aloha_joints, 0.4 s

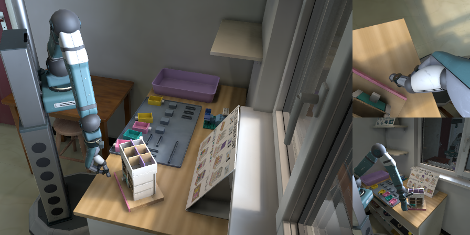R joints 80 38 126 11 107, 157 -408 63, 61 -15 -78, -78 5 -62, 0, tips 51 41 119, 20 48 122, 6 41 64. Torso joints 656. Base. Camera 49 -1319 948, 34 75 -56, 92 -38 5
[1.404, 0.660, 2.198, 0.189, 1.868, 0.00, 0.051, 0.041, 0.119, 0.020, 0.048, 0.122, 0.006, 0.041, 0.064, 0.656, 0.000, 0.000, 0.000]

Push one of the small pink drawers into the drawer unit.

[1.364, 0.627, 2.258, 0.181, 1.729, 0.00, 0.051, 0.041, 0.120, 0.020, 0.048, 0.122, 0.005, 0.041, 0.065, 0.656, 0.000, 0.000, 0.000]
